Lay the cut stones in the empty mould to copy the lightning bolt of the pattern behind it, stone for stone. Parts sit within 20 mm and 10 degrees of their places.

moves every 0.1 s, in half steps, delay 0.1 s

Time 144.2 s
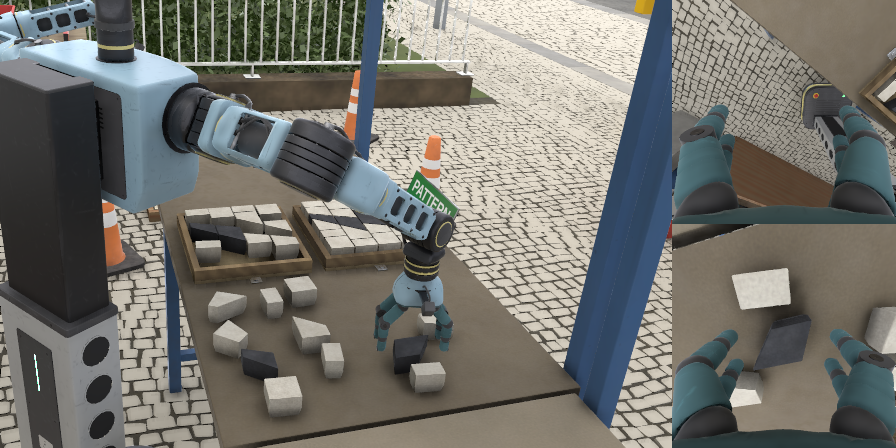C526 R547687524499600501401500490096t519444631i519556631m481556631r481444631e499590482 L376639691500600500580500440112t519566631i519434631m481434631r481566631e312601652

hold
hold
R497500500
hold
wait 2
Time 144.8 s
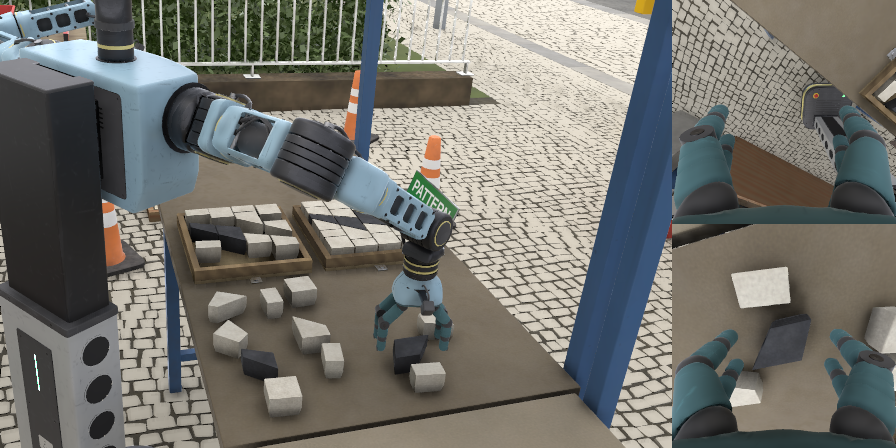C526 R547687524500600500401500489096t519444631i519556631m481556631r481444631e499590482 L376639691500600500580500440112t519566631i519434631m481434631r481566631e312601652

R498516501t500513500i500488500m500488500r500512500
R498530501
R498528501t500512500i500488500m500489500r500511500
Rt500512500i500488500m500489500r500511500
R499504498t500512500i500488500m500488500r500512500
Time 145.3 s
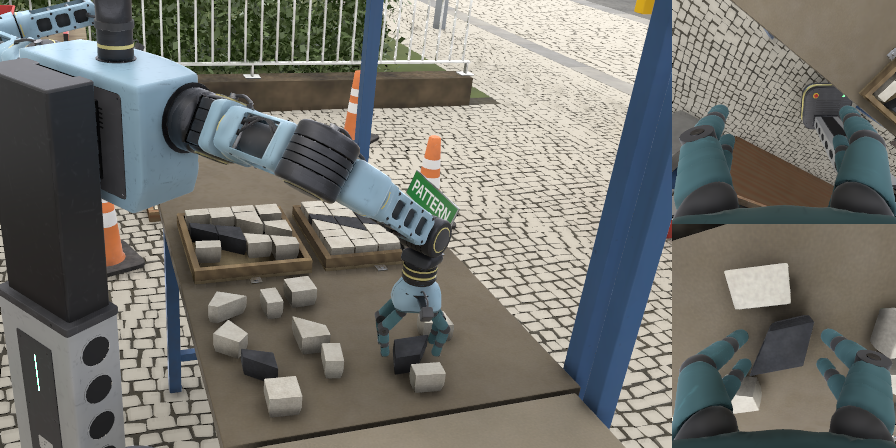C526 R547690525500600500401500489072t519457631i519545631m481545631r481454631e501591483 L376639691500600500580500440112t519566631i519434631m481434631r481566631e312601652

Rt500512500i500488500m500488500r500501500
Rt500505500i500489500m500489500r500497500
Rt500505500i500501500m500495500
Rt500501500i500499500m500499500r500501500
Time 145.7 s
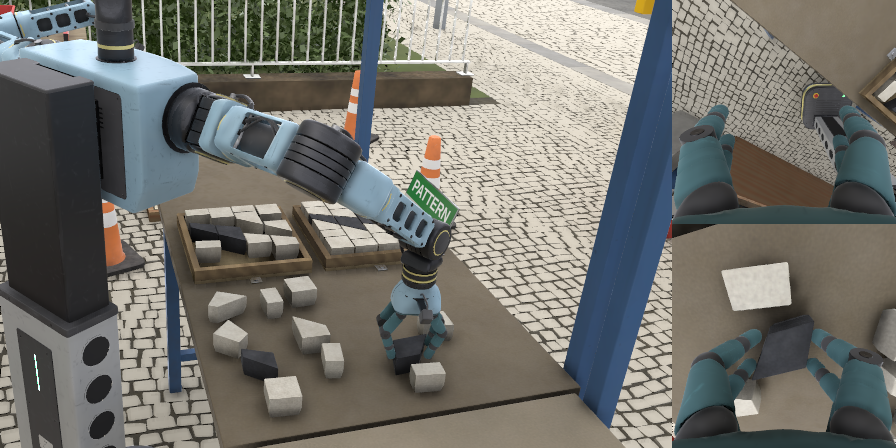C526 R547691525500600500401500489047t519470631i519533631m481531631r481458631e501591483 L376639691500600500580500440112t519566631i519434631m481434631r481566631e312601652

Rt500504499i500494499m500494499r500509500
Rt500509498i500484497m500486497r500517499
R499498498t500514496i500477494m500477493r500525496
R499486498i500477494m500477493r500525496
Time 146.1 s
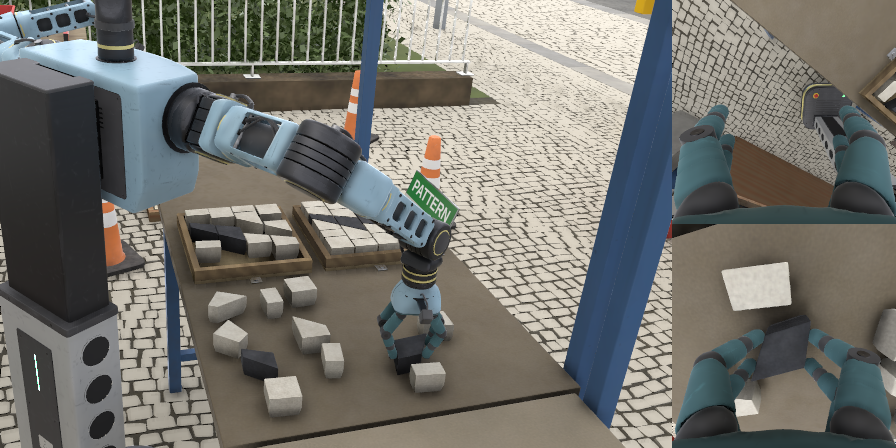C526 R547691525500600500401500489041t519474630i519531631m481530631r481461631e501591483 L376639691500600500580500440112t519566631i519434631m481434631r481566631e312601652

R497470503i500478494
R486444517
R472424539500498500500
R455426571500484500500e485494492
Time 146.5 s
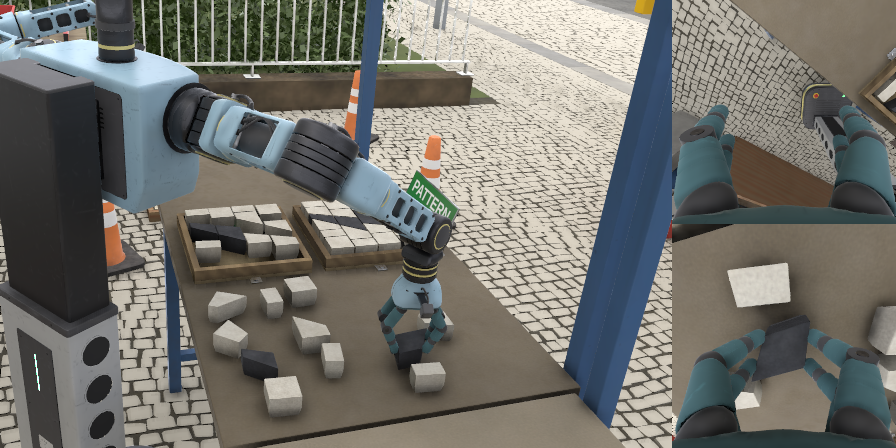C526 R546685526500600500401500489040t519474630i519530631m481529631r481461631e498588482 L376639691500600500580500440112t519566631i519434631m481434631r481566631e312601652

R441444601500470500500
R432468619500458500500
R429486624500454500500
R429494624501454502500
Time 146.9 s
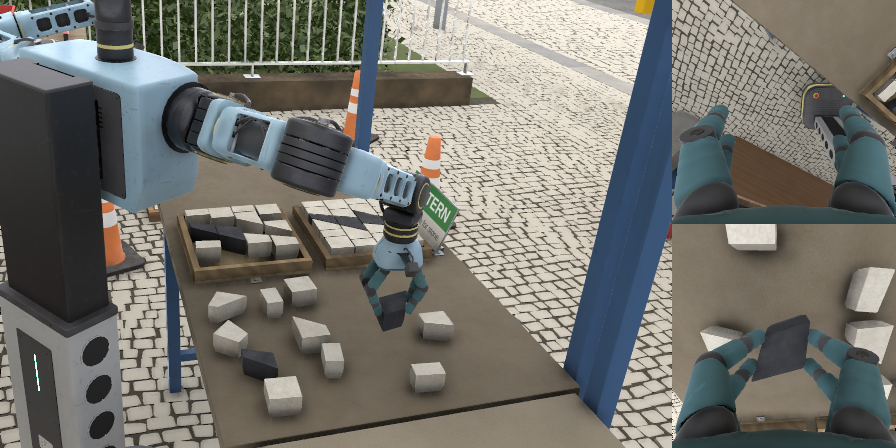C526 R535677543500600499404500472040t519474630i519530631m481529631r481461631e502590484 L376639691500600500580500440112t519566631i519434631m481434631r481566631e312601652

R426498624501454502500
R422498622503454500500
R421498620503454500500
R419496619503454500500
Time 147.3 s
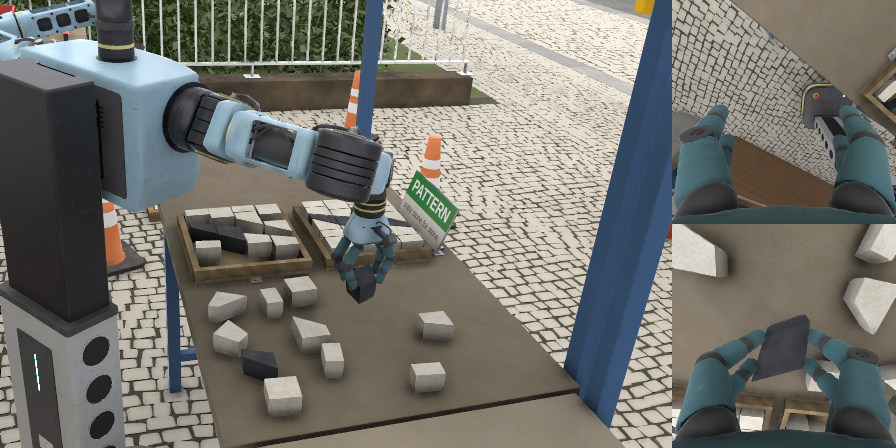C526 R524677562500600499414500449040t519474630i519530631m481529631r481461631e511595492 L376639691500600500580500440112t519566631i519434631m481434631r481566631e312601652

R416496619501454502500
R414496616501454502500
R413496614503454500500
R411496612503454500500e540560636
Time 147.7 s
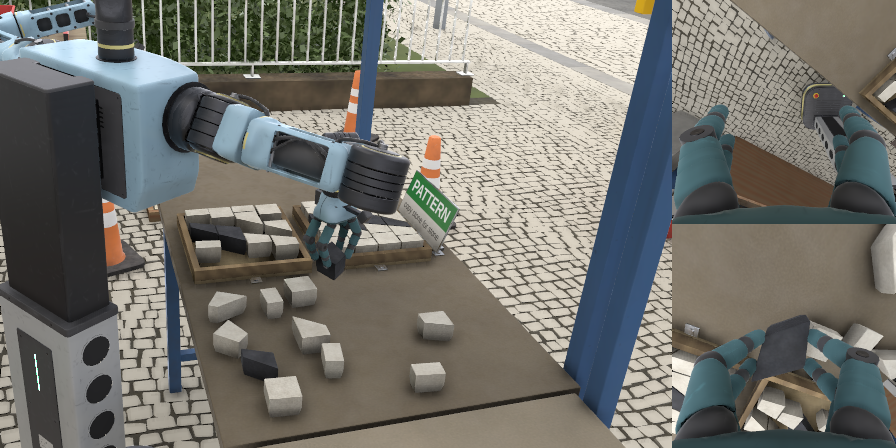C526 R507676585500600499434499425040t519474630i519530631m481529631r481461631e525610515 L376639691500600500580500440112t519566631i519434631m481434631r481566631e312601651

R410496611503454500500e528550646
R409496609500454500500e516544651
R406496609500454500500e500538653
R405498608503454500500e485532651
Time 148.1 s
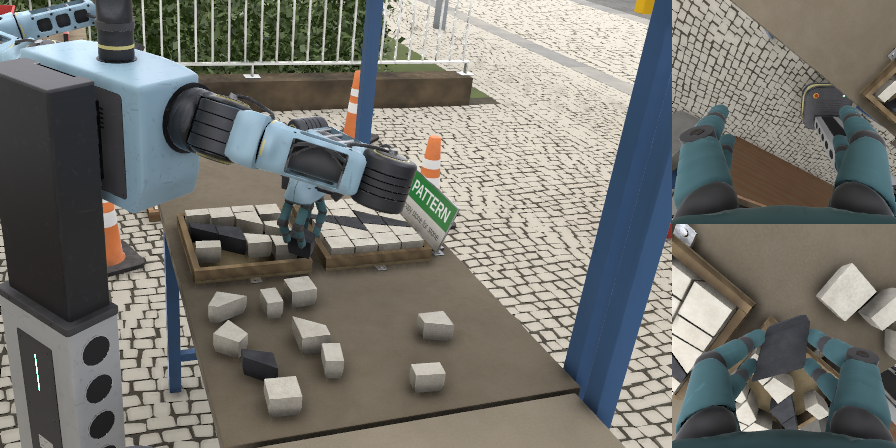C526 R491676604500600499457499410040t519474630i519530631m481529631r481461631e528618541 L376639691500600500580500440112t519566631i519434631m481434631r481566631e312601651

R403498606503454500500e471524646
R401500603503454500500e458518641
R405500595501456502500
R431498565501470502500
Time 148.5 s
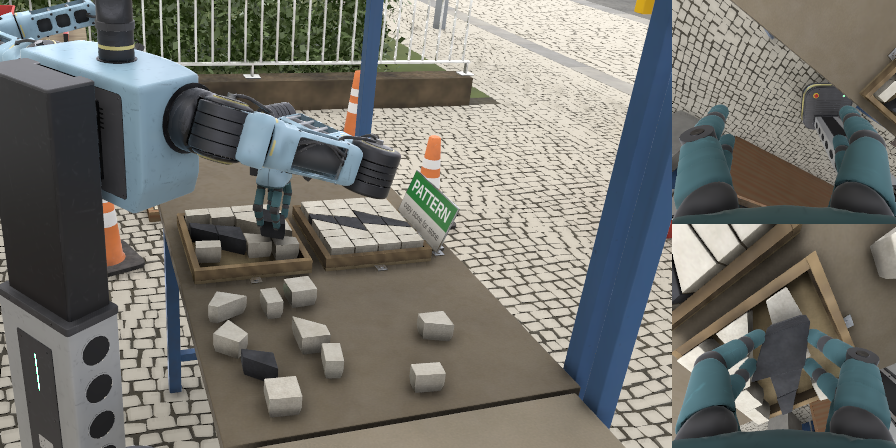C526 R474677623501600499484499401040t519474630i519530631m481529631r481461631e520622566 L376639691500600500580500440112t519566631i519434631m481434631r481566631e312601651

R466498531
hold
hold
R502498496503500500500
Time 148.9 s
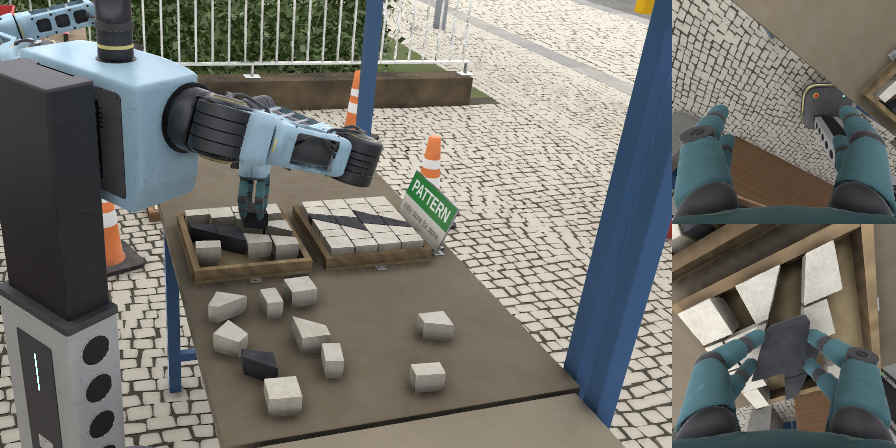C526 R467677629500600499494499400040t519474630i519530631m481529631r481461631e518622572 L376639691500600500580500440112t519566631i519434631m481434631r481566631e312601651

hold
hold
R502508499501492502500
R503520497501486502500
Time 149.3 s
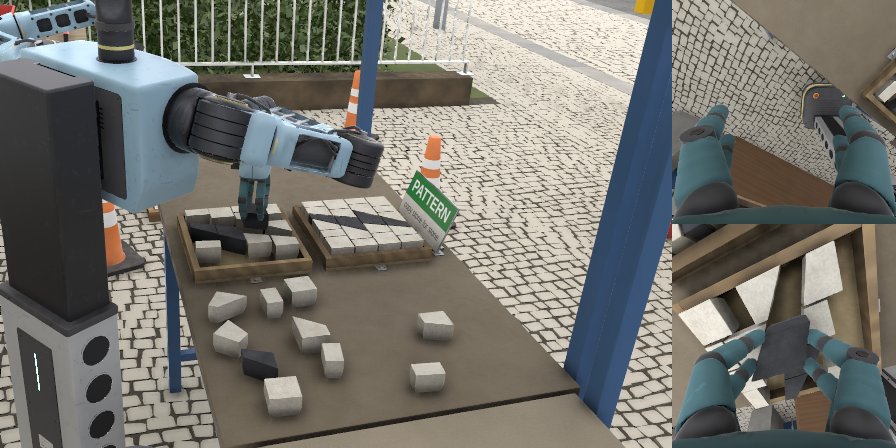C526 R467677629500600500494500400040t519474630i519530631m481529631r481461631e518622571 L376639691500600500580500440112t519566631i519434631m481434631r481566631e312601651

R503534497501486502500
R503540497
R500534497
R500522497
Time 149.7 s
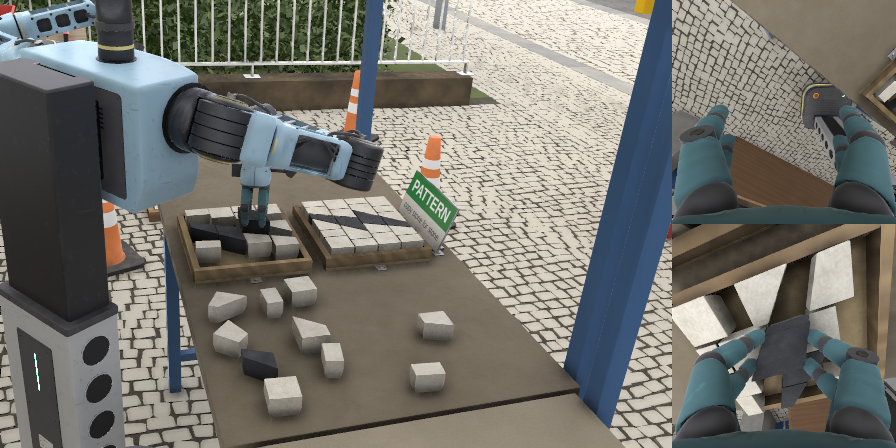C526 R468683629499600500501500400040t519474630i519530631m481529631r481461631e517625570 L376639691500600500580500440112t519566631i519434631m481434631r481566631e312601651

R499510498
hold
hold
hold
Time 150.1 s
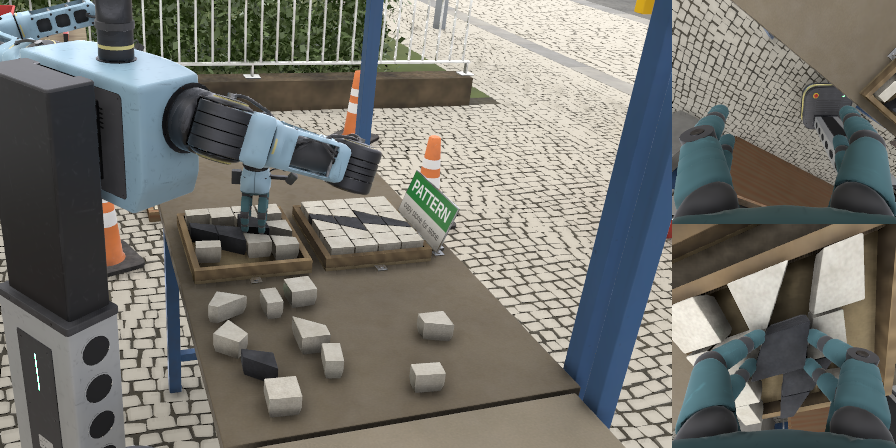C526 R468686629499600500501500400040t519474630i519530631m481529631r481461631e517626570 L376639691500600500580500440112t519566631i519434631m481434631r481566631e312601651

hold
hold
R501496494
R502496493
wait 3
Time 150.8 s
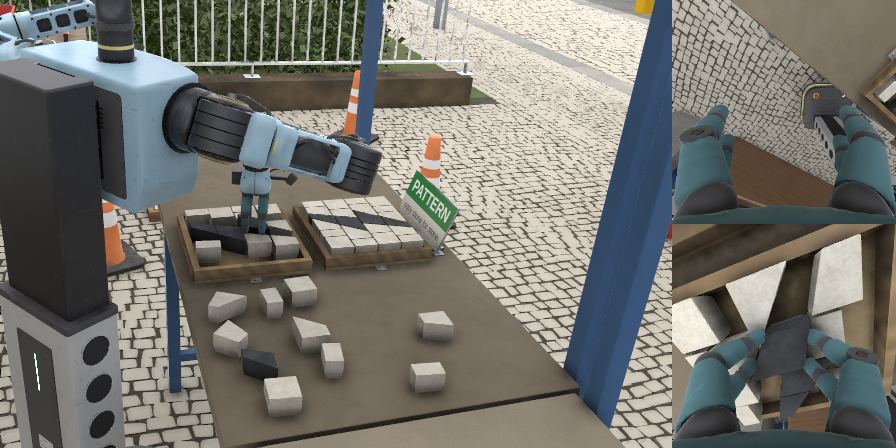C526 R468686629499600500501501400040t519474630i519530631m481529631r481461631e517626570 L376639691500600500580500440112t519566631i519434631m481434631r481566631e312601651

R500498497t500509498i500484496m500483496r500518497
R500498497500498500500t500503499i500494499m500494499r500506499
Rt500499500i500501500m500501500r500499500
Rt500497500i500503500m500503500r500497500
Rt500495500i500505500m500505500r500495500
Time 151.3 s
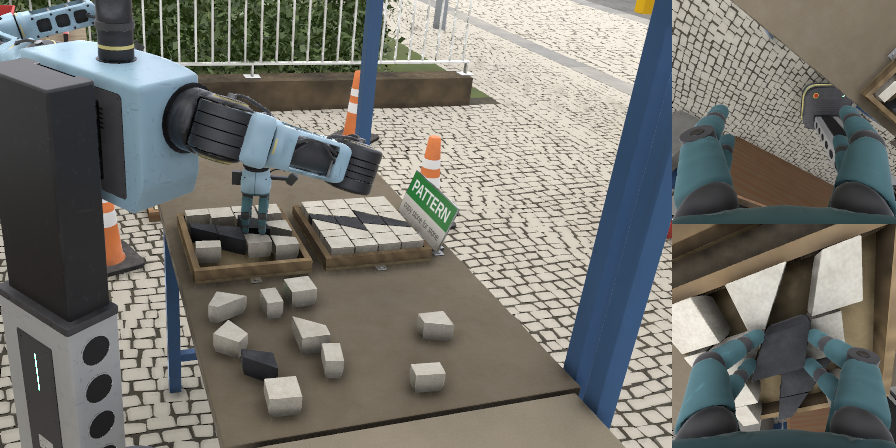C526 R468686629499600500502500400043t519472630i519532631m481531631r481460631e517626570 L376639691500600500580500440112t519566631i519434631m481434631r481566631e312601651

R500496497t500482501i500515500m500516500r500486500
R500484497i500513500m500514500r500490500
R505472491r500497500
R534474459r500504500
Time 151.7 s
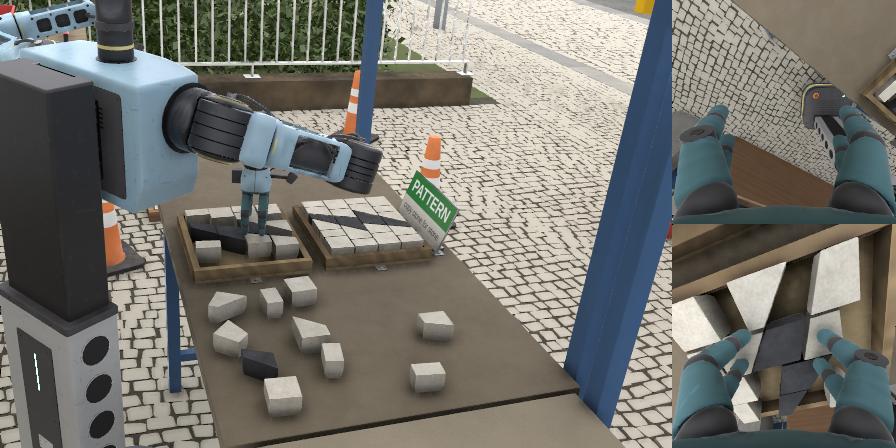C526 R468683629499600500502500400073t519455631i519544631m481544631r481449631e518625570 L376639691500600500580500440112t519566631i519434631m481434631r481566631e312601651

R567486421499498498500
R590496392499496498500
R598500380500494500500
R598500377500494500500
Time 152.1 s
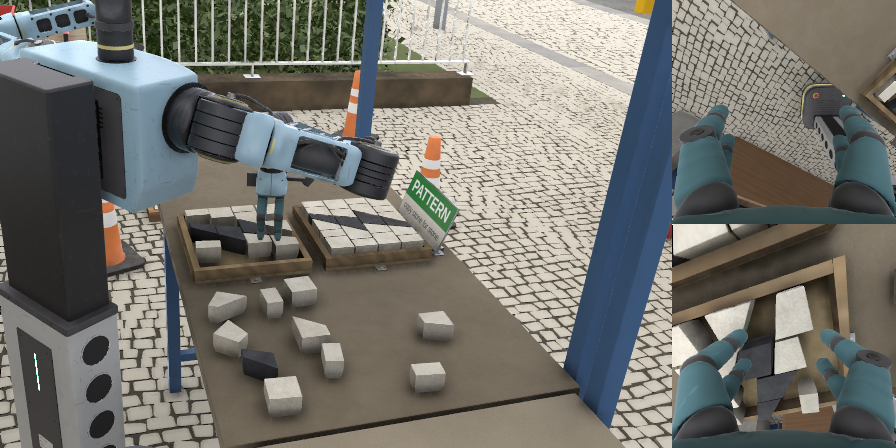C526 R479682616500600501503501400075t519454631i519546631m481546631r481453632e524622558 L376639691500600500580500440112t519566631i519434631m481434631r481566631e312601651

R595500377497494500500
R591500375497494500500
R591500375497494500500
R591500372499494498500
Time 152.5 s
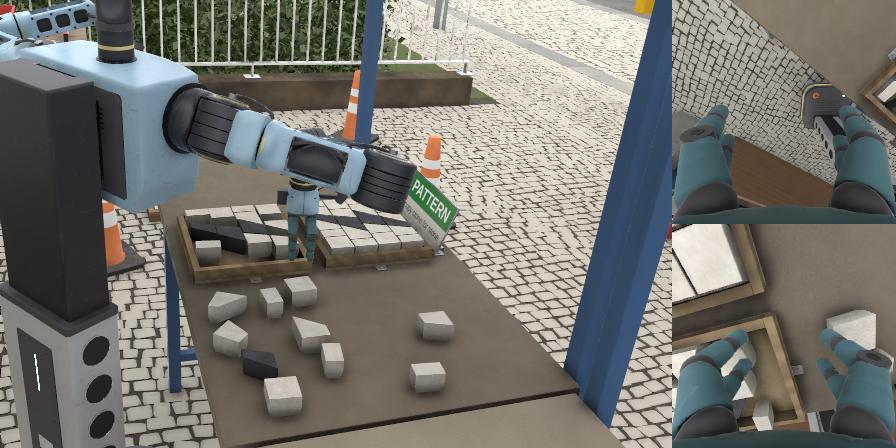C526 R499682593500600501508501400075t519454631i519546631m481546631r481454632e527613523 L376639691500600500580500440112t519566631i519434631m481434631r481566631e312601651

R590500371499494498500
R587500370499494498500
R585500370
R583500371497494500500
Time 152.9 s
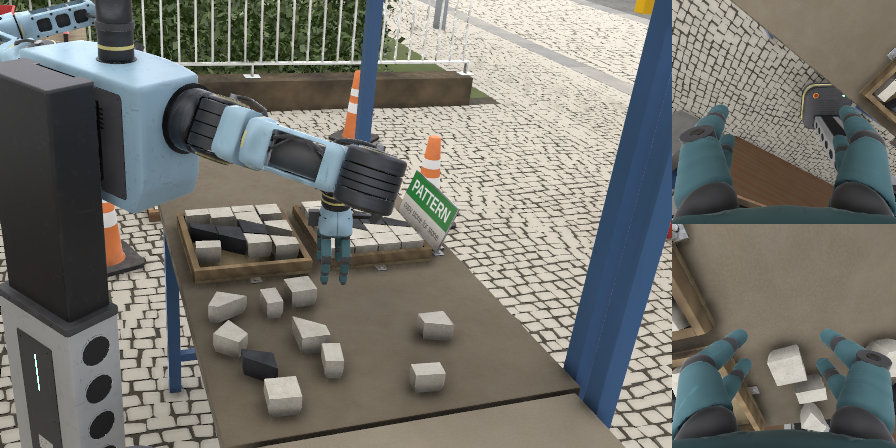C526 R513682574500600501511501401075t519454631i519546631m481546631r481454632e520604504 L376639691500600500580500440112t519566631i519434631m481434631r481566631e312601651

R582498370e424446420
R580498368499494498500e423456432
R579498367500494500500e426462442
R578500365500494500500e436470457
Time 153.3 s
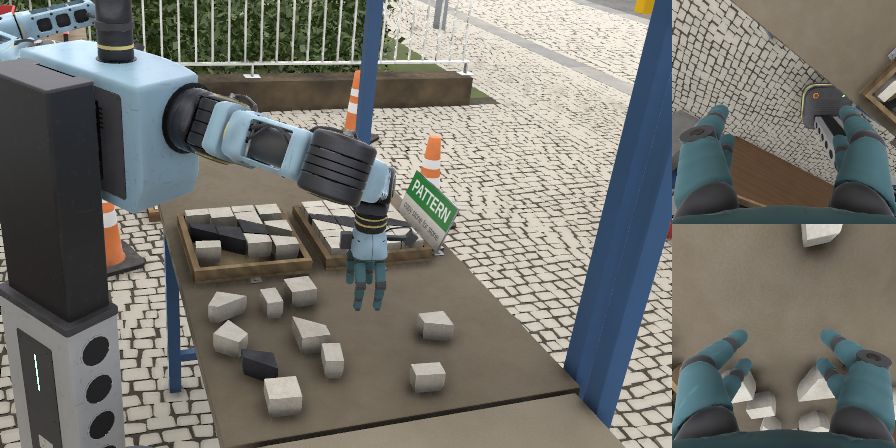C526 R530682549500600501514501401075t519454631i519546631m481546631r481454632e504593485 L376639691500600500580500440112t519566631i519434631m481434631r481566631e312601652

R575500365499494498500e445476468
R572506365499494498500e458482478
R572512365499494498500e472492485
R571520363499494498500e485500492
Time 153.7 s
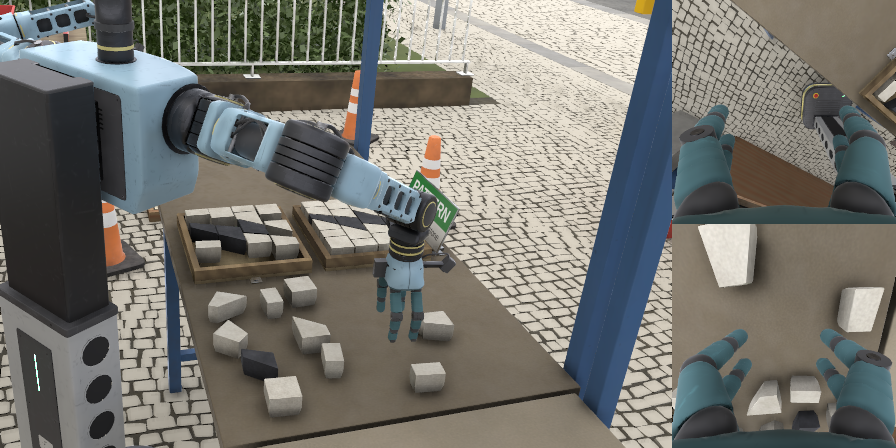C526 R543682529499600501517501401075t519454631i519546631m481546631r481454632e497590481 L376639691500600500580500440112t519566631i519434631m481434631r481566631e312601652

R566526370499494498500e497508497
R544520409
R521510454
hold
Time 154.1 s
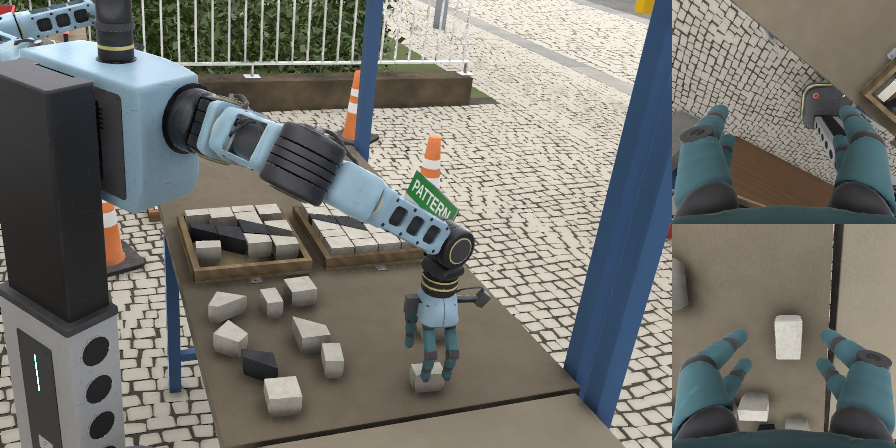C526 R554686509499600501520501402075t519454631i519546631m481546631r481454632e496590480 L376639691500600500580500440112t519566631i519434631m481434631r481566631e312601652

hold
hold
hold
hold
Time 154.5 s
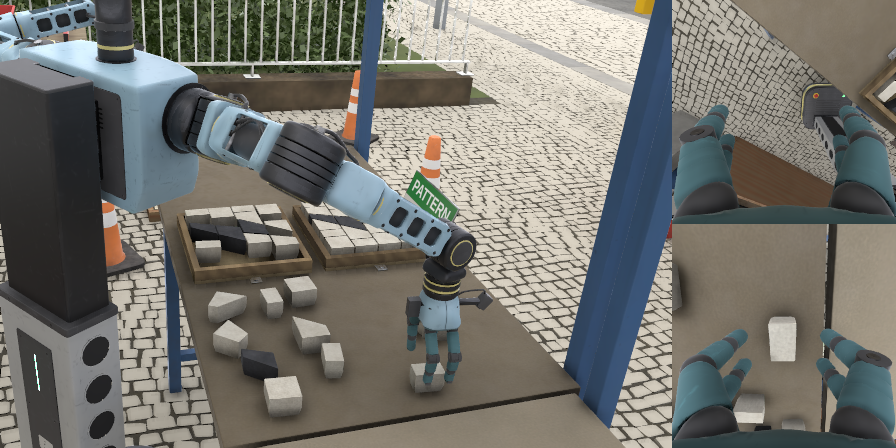C526 R554686509500600500520500402075t519454631i519546631m481546631r481454632e496590480 L376639691500600500580500440112t519566631i519434631m481434631r481566631e312601652

R498500501
hold
R497500503
hold
hold
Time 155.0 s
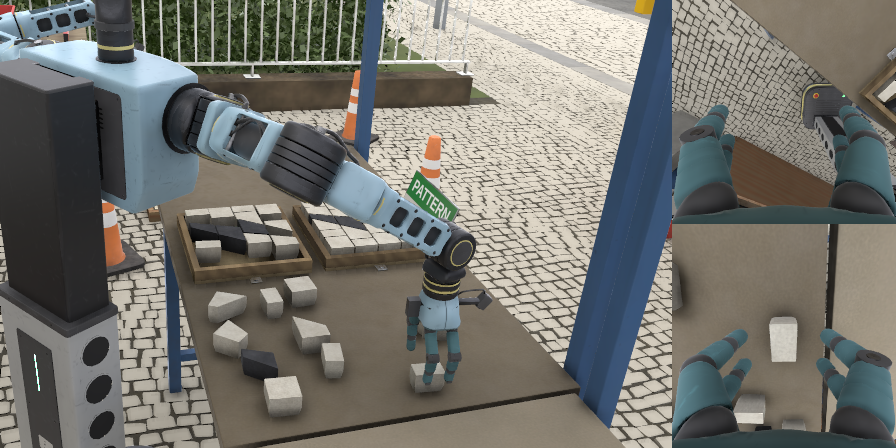C526 R554686509500600500520500402075t519454631i519546631m481546631r481454632e496590480 L376639691500600500580500440112t519566631i519434631m481434631r481566631e312601652

R499500498
hold
R499508498t500511500i500488500m500488500r500511500
R500524500
R500530500t500511500i500488500m500489500r500511500
R500522500t500512500i500488500m500488500r500511500
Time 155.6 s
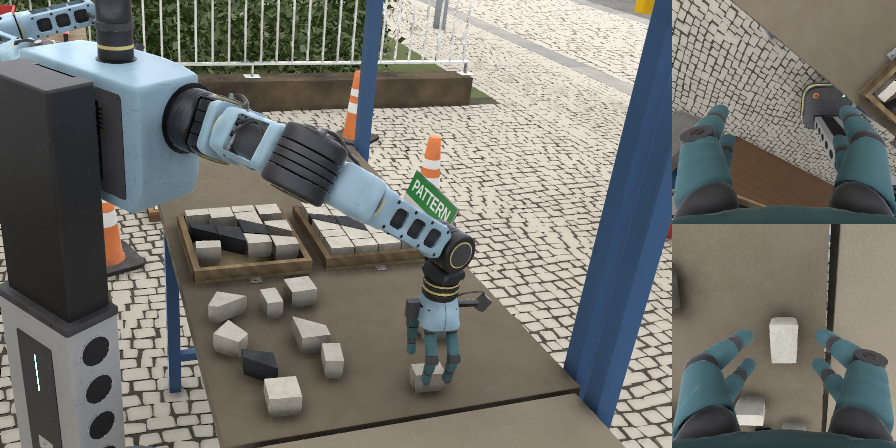C526 R554689509500600500520500402056t519464631i519537631m481537631r481462632e497591481 L376639691500600500580500440112t519566631i519434631m481434631r481566631e312601652

Rt500512500i500488500m500488500r500512500
Rt500513500i500488500m500488500r500513500
Rt500506500i500488500m500488500r500513500
Rt500503500i500495500m500494500r500507500
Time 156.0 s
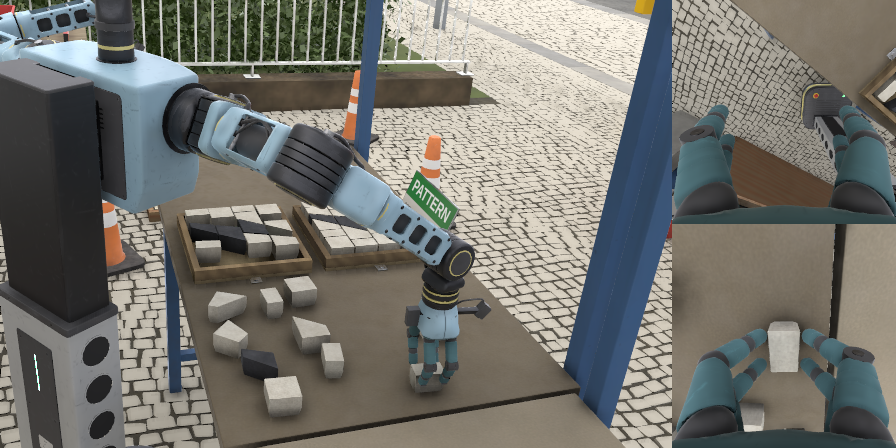C526 R554691509500600500520500402032t519476632i519525631m481525631r481474632e498592481 L376639691500600500580500440112t519566631i519434631m481434631r481566631e312601652

Rt500503499i500498499m500498499r500503499
Rt500509497i500490496m500490496r500511496
R499494498t500515495i500481493m500481493r500520492
R499480498t500517494i500475490m500476490r500524490
R492456509m500476490
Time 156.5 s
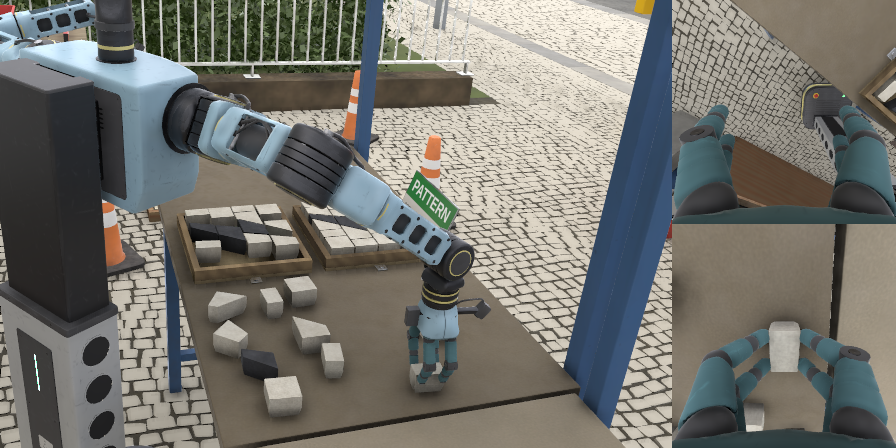C526 R554691509500600500520500402027t519479631i519523631m481522631r481479631e498591481 L376639691500600500580500440112t519566631i519434631m481434631r481566631e312601652

R482432528
R466426559e473482489
R449436595500498500500e481488493
R435458622
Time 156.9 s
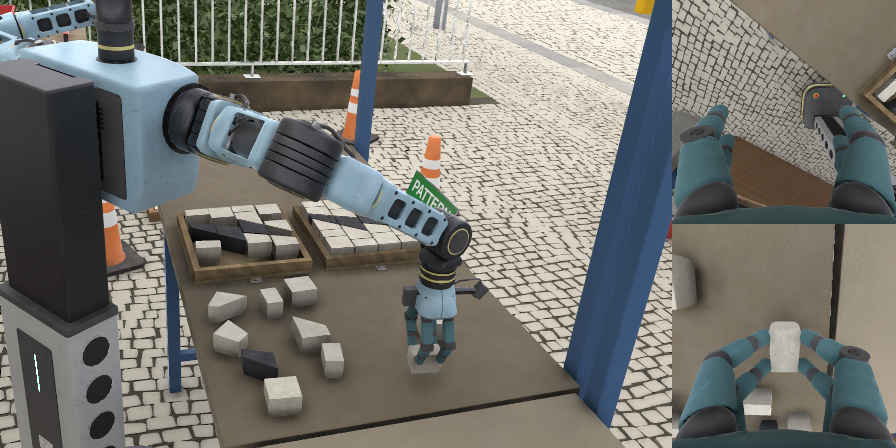C526 R550680515500600500520500402027t519480631i519523631m481522631r481479631e493588479 L376639691500600500580500440112t519566631i519434631m481434631r481566631e312601652

R428478635500496500500
R426492639
R424498641501496502500
R423500639
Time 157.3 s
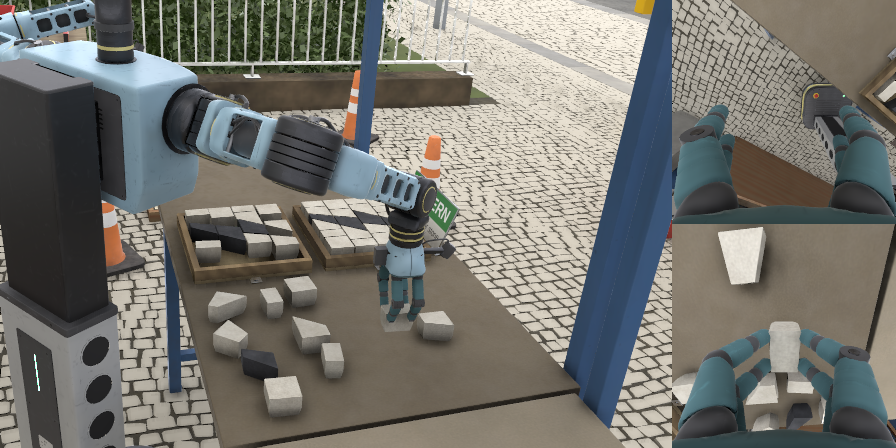C526 R539676535501600499522499402027t519480631i519522631m481522631r481479631e497588481 L376639691500600500580500440112t519566631i519434631m481434631r481566631e312601652

R422500638501496502500
R422498638
R425498638503496500500
R425498638
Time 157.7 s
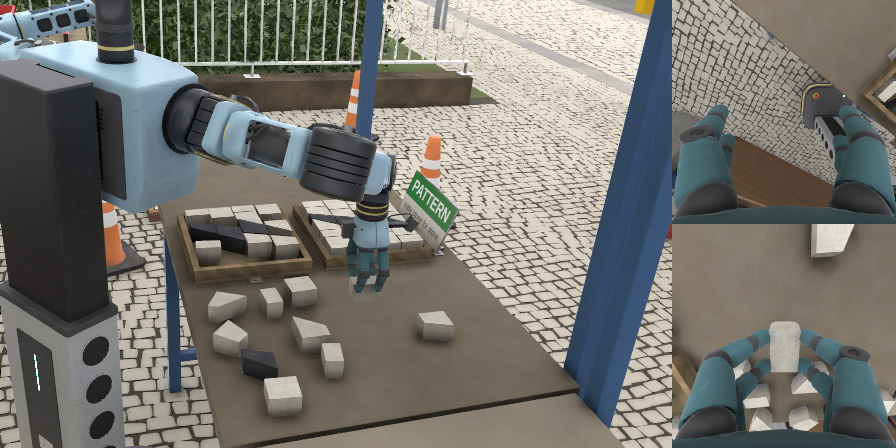C526 R524676562500600499524499403027t519480631i519522631m481522631r481479631e513597494 L376639691500600500580500440112t519566631i519434631m481434631r481566631e312601652

R425498638503496500500
R425498638e572568630
R423498636501496502500e559562643
R426496637e544554656
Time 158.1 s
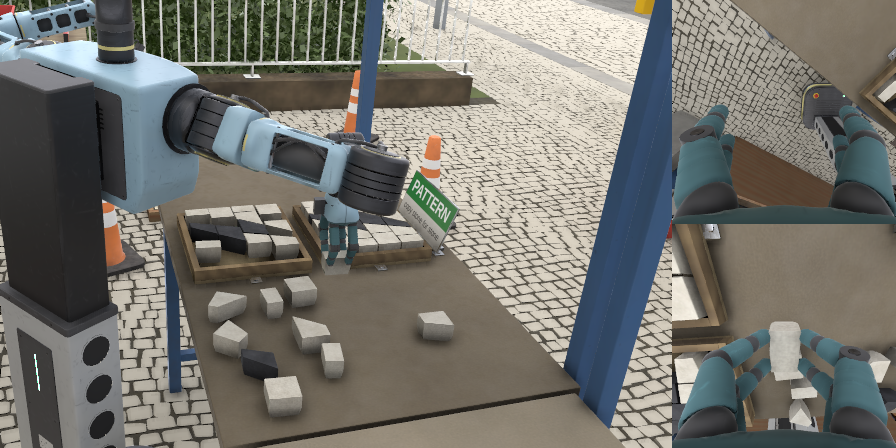C526 R510677586500600499526499403027t519480631i519522631m481522631r481479631e526609516 L376639691500600500580500440112t519566631i519434631m481434631r481566631e312601651

R423496636e528548659
R423498636503496500500
R423498636
R426498637503496500500
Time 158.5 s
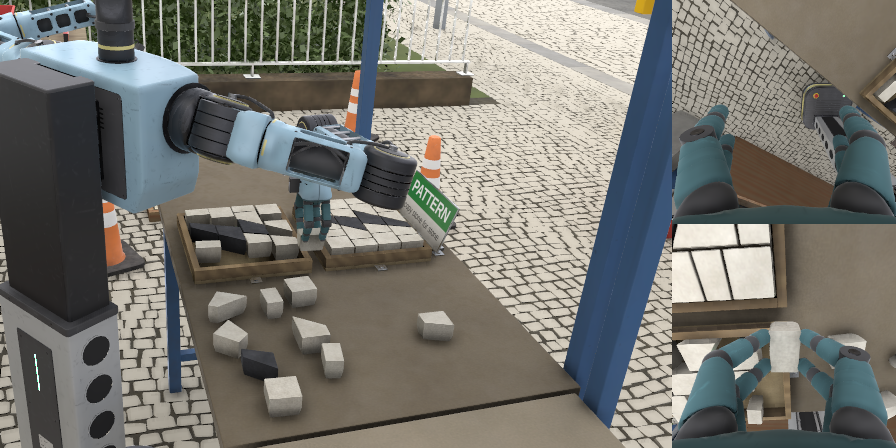C526 R496677610500600499528499404027t519480631i519522631m481522631r481479631e528618544 L376639691500600500580500440112t519566631i519434631m481434631r481566631e312601651

R426498637503496500500
R425500635
R423500636503496500500
R439500611
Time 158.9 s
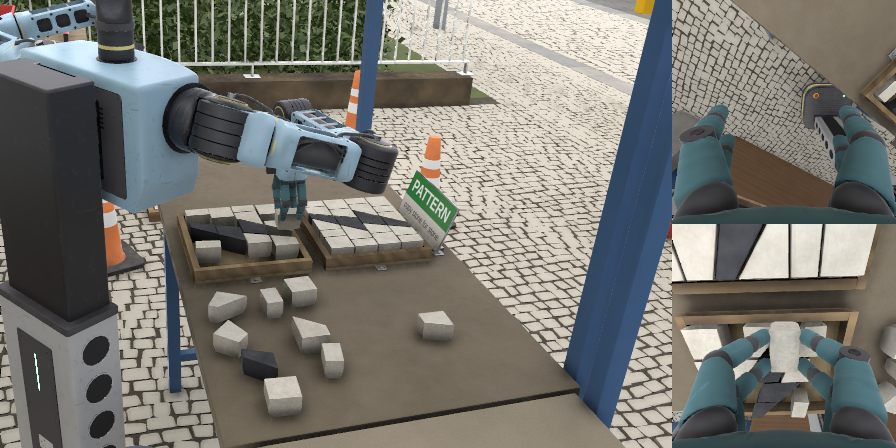C526 R483677634500600499530499405027t519480631i519522631m481522631r481479631e519621571 L376639691500600500580500440112t519566631i519434631m481434631r481566631e312601651

R463500565
R486498524
hold
hold
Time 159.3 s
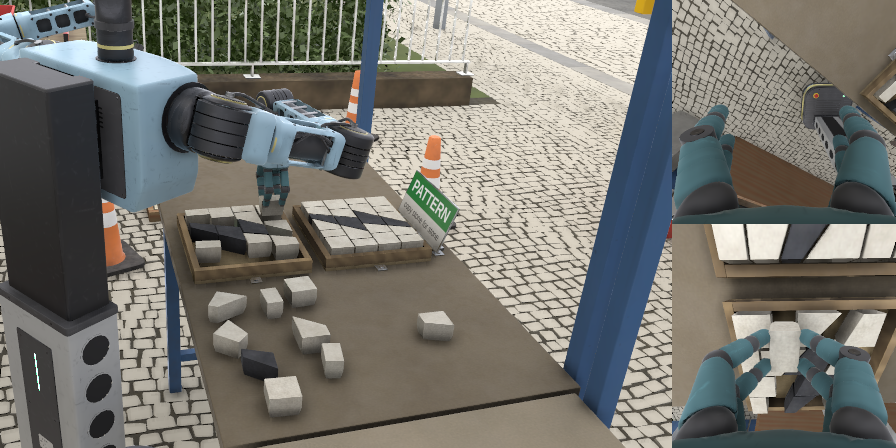C526 R476677646500600499531499405027t519480631i519522631m481522631r481479631e513621579 L375639692500600500580500440112t519566631i519434631m481434631r481566631e312601651

hold
hold
hold
R502498496
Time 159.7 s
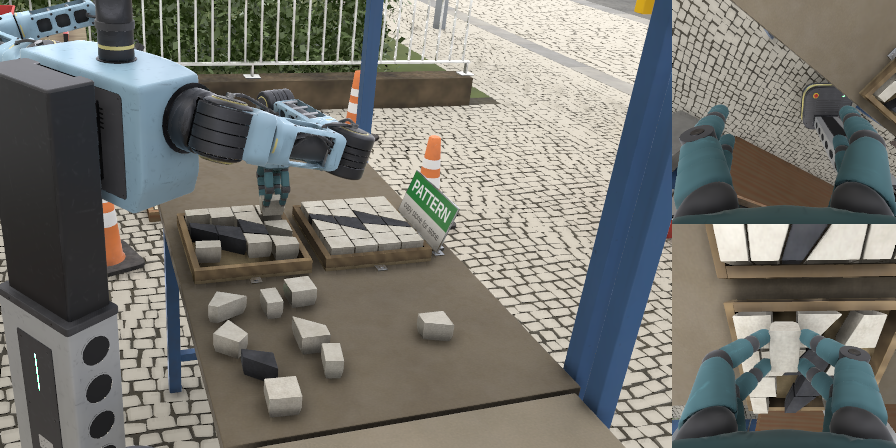C526 R476677646500600500531500405027t519480631i519522631m481522631r481479631e513621578 L376639691500600500580500440112t519566631i519434631m481434631r481566631e312601651

hold
hold
hold
hold
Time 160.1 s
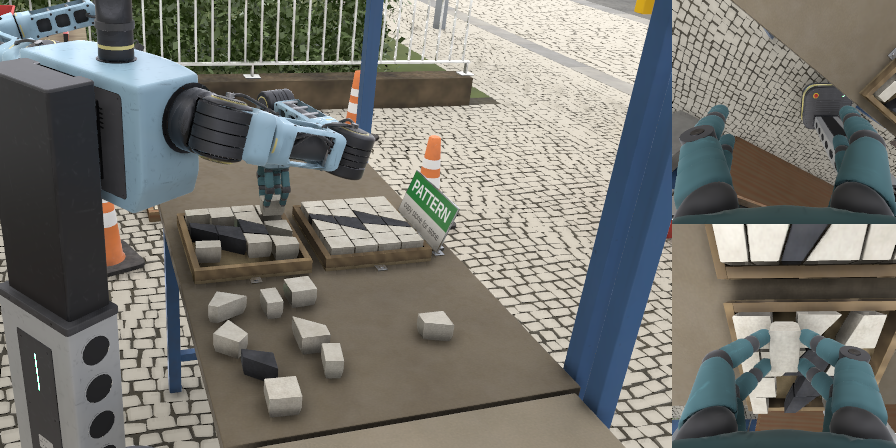C526 R476677645500600500531500405027t519480631i519522631m481522631r481479631e514621578 L376639691500600500580500440112t519566631i519434631m481434631r481566631e312601651

R502510499500496500500
R503522497500494500500
R503536497
R500542497
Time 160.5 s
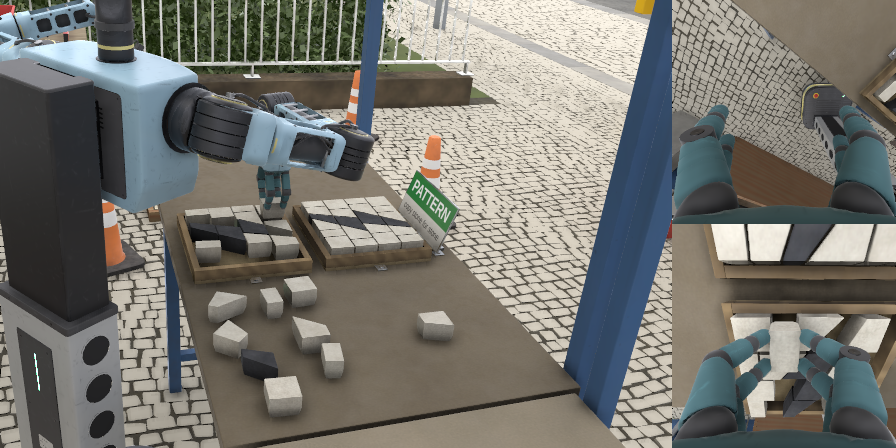C526 R477679646500600500533500406027t519480631i519522631m481522631r481479631e513622578 L376639691500600500580500440112t519566631i519434631m481434631r481566631e312601651

R500536497
R500524497
R500512497
hold
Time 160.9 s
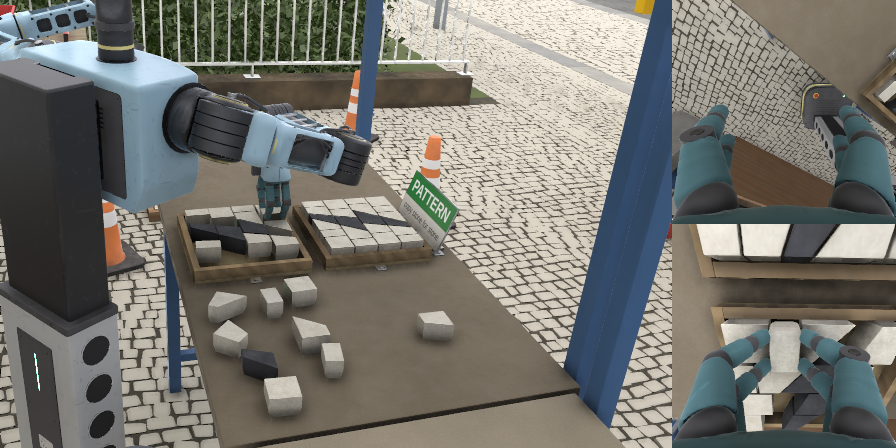C526 R477686646500600500533500406027t519480631i519522631m481522631r481479631e512624578 L376639691500600500580500440112t519566631i519434631m481434631r481566631e312601651

hold
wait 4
R501496494
hold
hold
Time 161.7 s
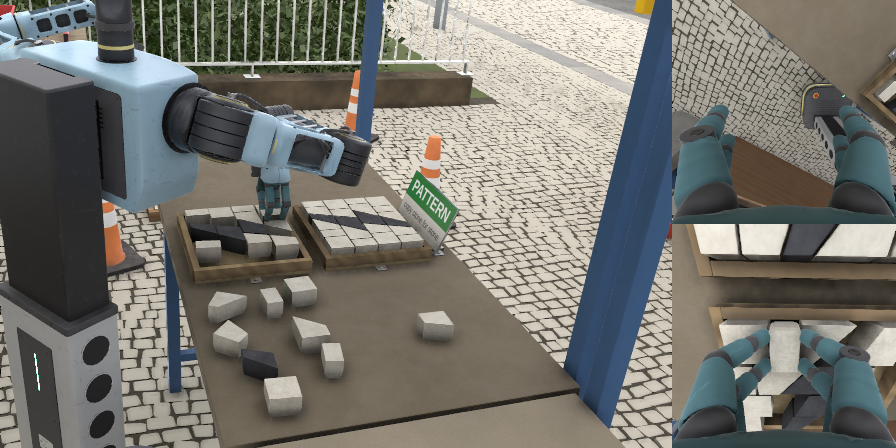C526 R477686645500600500533500406027t519480631i519522631m481522631r481479631e513625578 L376639691500600500580500440112t519566631i519434631m481434631r481566631e312601651

R500498497
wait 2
Rt500508498i500487496m500487496r500512496
R500498497500498500500t500501500i500501500m500501500r500501500
Rt500498500i500502500m500502500r500498500
R500496497t500496500i500504500m500504500r500496500
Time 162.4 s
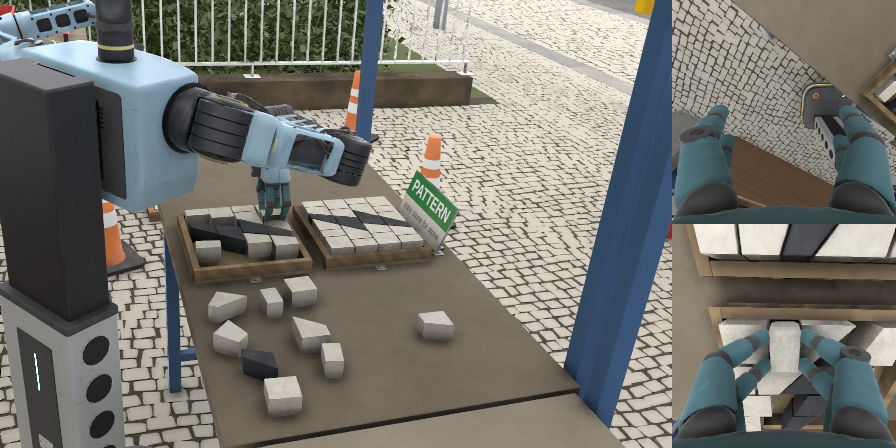C526 R477686645500600500534500406029t519479631i519524631m481524631r481478631e513625578 L376639691500600500580500440112t519566631i519434631m481434631r481566631e312601651

R500484497t500489500i500509500m500509500r500489500
R505472491t500478500i500521500m500521500r500478500
R532474460500504500500t500482500i500517500m500517500r500482500
R561484423500506500500
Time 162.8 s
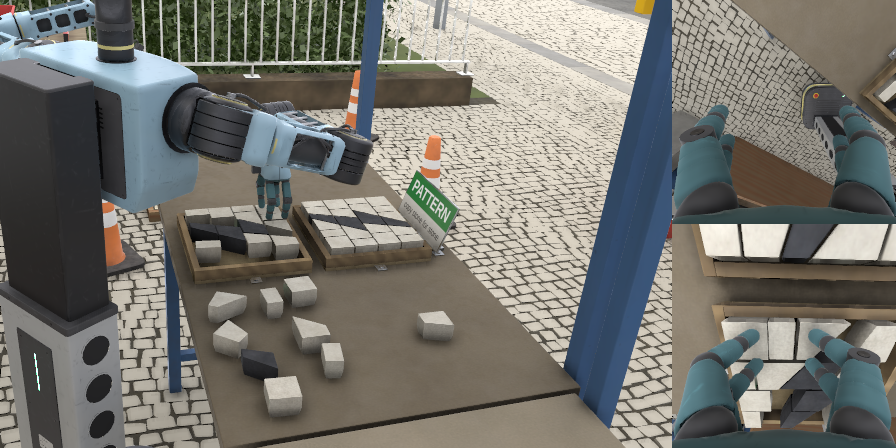C526 R478682644500600500534500406065t519459632i519540632m481540632r481460632e514623576 L375639691500600500580500440112t519566631i519434631m481434631r481566631e312601651

R585494396500508500500i500504499
R593498387500508500500
R593500384500508500500
R593500384499508498500
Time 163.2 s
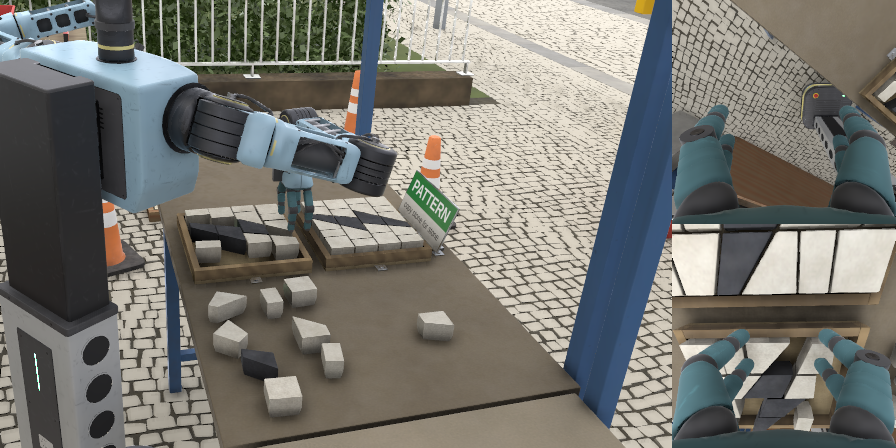C526 R494682626500600501529501404072t519456631i519544631m481544631r481456631e525621556 L376639691500600500580500440112t519566631i519434631m481434631r481566631e312601651

R592500385497506500500
R593500384497506500500
R593500384498506501500
R593500384500508500500
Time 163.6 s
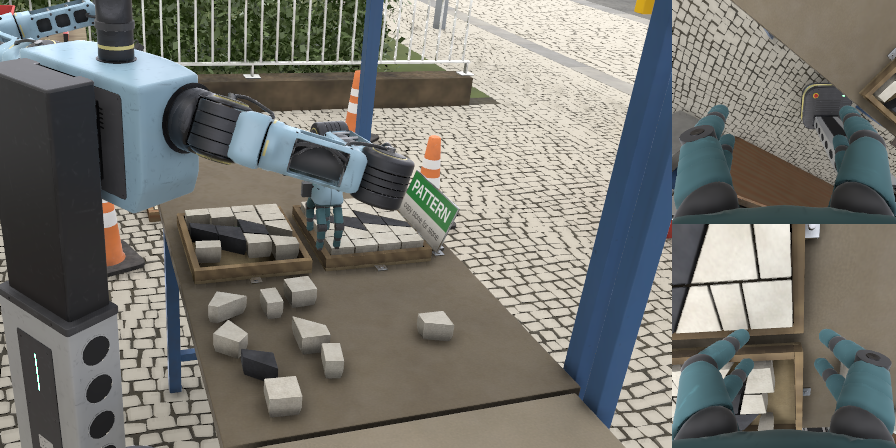C526 R511682607500600501525501403072t519456631i519544631m481544631r481456631e528616532 L376639691500600500580500440112t519566631i519434631m481434631r481566631e312601651

R592500385500508500500
R592500385497508500500
R593498387497506500500
R593498387499506498500
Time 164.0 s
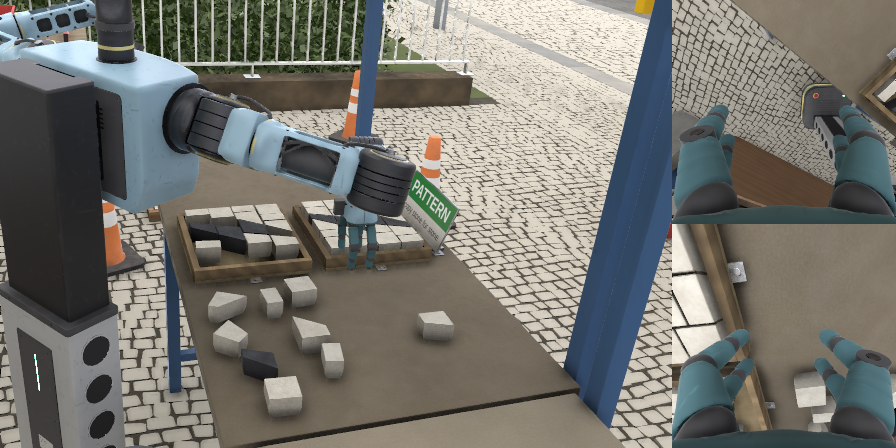C526 R528682587500600500521500402072t519456631i519544631m481544631r481456631e524609513 L376639691500600500580500440112t519566631i519434631m481434631r481566631e312601651

R592500385499508498500
R592500385499508498500
R590506386499508498500
R591510388500508500500
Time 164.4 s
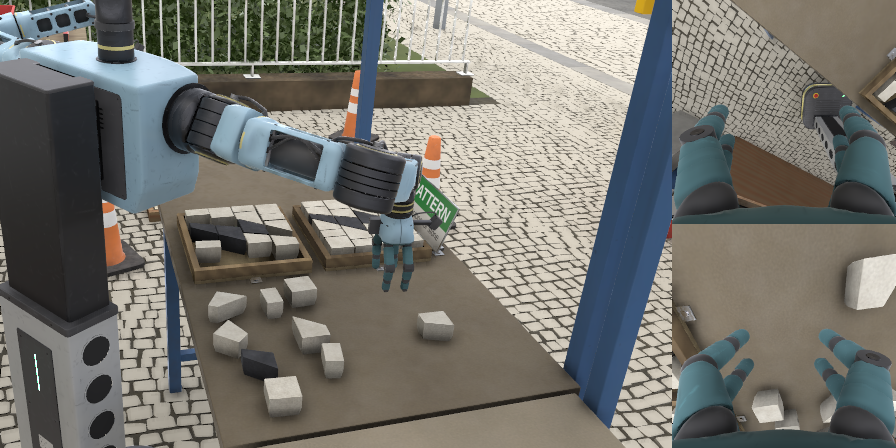C526 R545682568500600500516500401072t519456631i519544631m481544631r481456631e518602501 L376639691500600500580500440112t519566631i519434631m481434631r481566631e312601651

R591520388500508500500
R587524392499506498500
R560520425
R529510460
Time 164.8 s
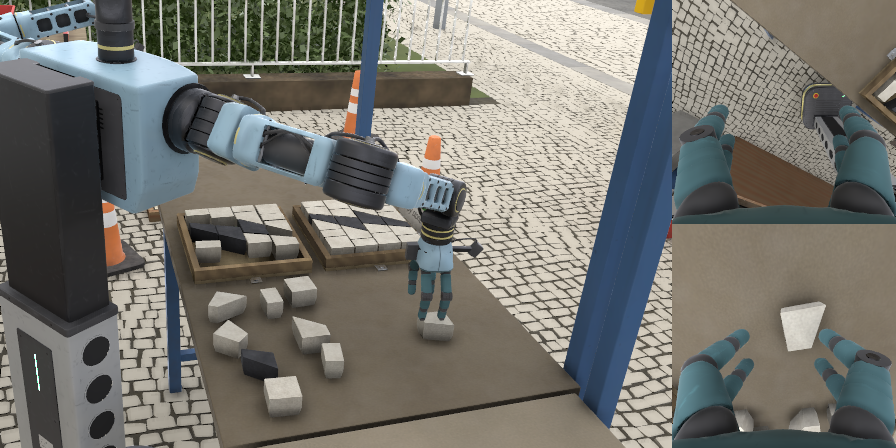C526 R559685552499600500513500401072t519456631i519544631m481544631r481456631e516599497 L376639691500600500580500440112t519566631i519434631m481434631r481566631e312601652

hold
hold
hold
hold
